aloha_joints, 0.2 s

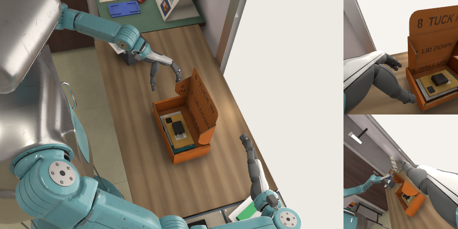R joints 52 35 -23 46 120 -103 0, 482 -254 1057, -64 76 -11, 76 63 -13, 31, tips 57 103 75, 27 143 97, 4 153 102. L joints 34 49 -48 111 44 -46 63, 479 142 917, -2 -57 -82, -100 0 2, 84, tips 15 3 124, 21 -96 126, 4 -96 125. Torso joints 356. Base. Camera 148 -522 1883, 26 47 -84, 92 -39 6
[0.586, 0.853, -0.839, 1.943, 0.759, -0.796, 1.097, 0.88, 0.015, 0.003, 0.124, 0.021, -0.096, 0.126, 0.004, -0.096, 0.125, 0.910, 0.610, -0.393, 0.808, 2.092, -1.792, -0.006, 0.32, 0.057, 0.103, 0.075, 0.027, 0.143, 0.097, 0.004, 0.153, 0.102, 0.356, 0.000, 0.000, 0.000]

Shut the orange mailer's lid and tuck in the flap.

[0.575, 0.804, -0.850, 1.923, 0.707, -0.802, 1.112, 0.87, 0.015, 0.003, 0.124, 0.021, -0.096, 0.126, 0.004, -0.096, 0.125, 0.844, 0.586, -0.382, 0.966, 2.089, -1.694, 0.073, 0.31, 0.055, 0.104, 0.075, 0.027, 0.143, 0.097, 0.004, 0.153, 0.103, 0.356, 0.000, 0.000, 0.000]
